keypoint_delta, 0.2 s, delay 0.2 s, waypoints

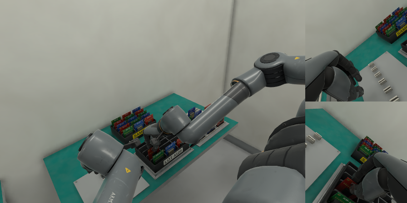R -46 552 557, -3 100 2, -64 -3 77, 0, tips 16 41 123, 24 53 125, 6 53 124, -14 42 56. L -197 466 387, -5 100 6, 63 8 -77, 10, tips 16 -34 123, 25 -60 124, 6 -60 124, -13 -40 67. Camera 643, -5 52 86, 100 9 0

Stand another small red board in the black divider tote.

R500509499502501498496500505t503517493i499490496m500493496r500500500 L500500500497499503503500496t500500500i500501500m500500500r500500500
